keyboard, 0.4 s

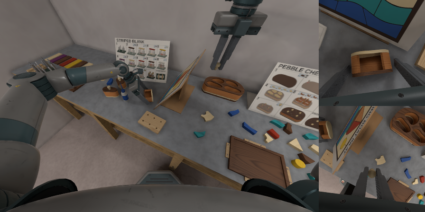R 234 240 396, 0 100 0, 100 0 -4, 20. L -89 552 526, 46 89 6, 14 0 -99, 125. Base. Head 0 52. Camera 579, 0 79 62, 100 0 0

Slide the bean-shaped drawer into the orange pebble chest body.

R> x20 L> x29
